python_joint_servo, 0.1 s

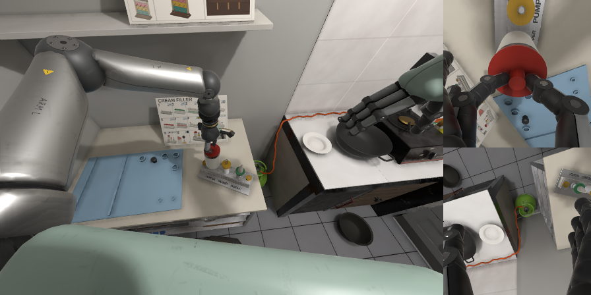R joints 170 46 -146 116 -84 46 46, 410 -342 1360, 0 0 -100, 0 100 0, 126, tips 0 -75 145, 23 74 147, 0 74 147, -23 74 147. L joints 103 20 -114 97 -70 10 150, 527 92 1064, -1 1 -100, -96 27 1, 16, tips 0 18 145, 23 -79 144, 0 -16 146, -23 -79 144. Torso joints 885. Base. Camera 129 7 1603, 60 6 -80, 10 -99 0
right.servo_j([2.966, 0.805, -2.547, 2.023, -1.466, 0.808, 0.805])
right.gripper.move(0.126)
right.move_thumb(0.000, -0.075, 0.145)
right.move_index(0.023, 0.074, 0.147)
right.move_middle(0.000, 0.074, 0.147)
right.move_ring(-0.023, 0.074, 0.147)
left.servo_j([1.802, 0.357, -1.982, 1.691, -1.225, 0.178, 2.621])
left.gripper.move(0.016)
left.move_thumb(0.000, 0.018, 0.145)
left.move_index(0.023, -0.079, 0.144)
left.move_middle(0.000, -0.016, 0.146)
left.move_ring(-0.023, -0.079, 0.144)
torso.move(0.885)
base.move(0.000, 0.000, 0.000)

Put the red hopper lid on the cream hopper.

right.servo_j([2.965, 0.805, -2.547, 2.022, -1.466, 0.808, 0.804])
left.servo_j([1.801, 0.357, -1.982, 1.696, -1.223, 0.168, 2.626])
left.gripper.move(0.000)
left.move_thumb(0.000, 0.012, 0.143)
left.move_index(0.023, -0.080, 0.144)
left.move_middle(0.000, -0.007, 0.143)
left.move_ring(-0.023, -0.080, 0.144)
